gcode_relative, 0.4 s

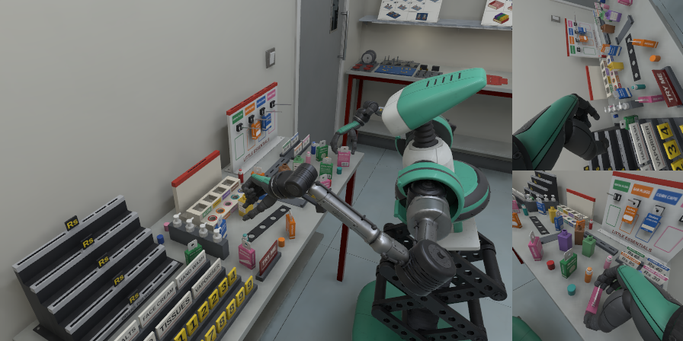R 378 -304 892, -10 41 -91, 98 21 -1, 54, tips 15 11 125, 21 80 126, 4 81 126, -12 79 121, -28 79 109. L 536 452 1073, 64 27 -72, -37 93 1, 24, tips 15 -20 124, 15 -74 126, 6 -43 74, -10 -40 66, -22 -39 59. Base. Camera 222 1205 1675, 30 -81 -51, -94 -34 -3

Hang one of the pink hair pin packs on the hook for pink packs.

T1 G91 G1 X0.0 Y1.7 Z-8.6 A0.0 B0.0 C0.0 S34.0
T1 M100 (thumb) 0.0 2.8 -0.8
T1 M100 (index) 0.1 -1.9 -0.9
T1 M100 (middle) -0.1 1.0 -0.8
T1 M100 (ring) 0.0 -2.5 0.1
T1 M100 (little) -0.1 -6.4 0.1
T2 G91 G1 X0.0 Y0.0 Z0.0 A0.0 B0.0 C0.0 S24.0
